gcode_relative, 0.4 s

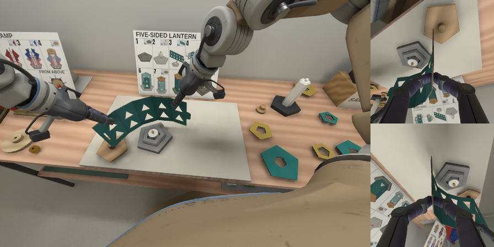R 391 -106 175, 33 32 -89, -69 72 0, 0, tips 0 -5 145, 0 7 146. L 395 105 172, 27 -35 -90, 78 63 -1, 0, tips 0 6 144, 0 -5 145. Base. Head -20 54. Camera 92 -25 482, 55 -20 -81, -34 -94 0

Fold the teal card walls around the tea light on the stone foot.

T1 G91 G1 X-14.0 Y12.2 Z-7.6 A0.0 B-0.1 C-18.4 S0.0
T2 G91 G1 X-13.8 Y-10.0 Z-7.9 A0.2 B-0.5 C17.9 S0.0
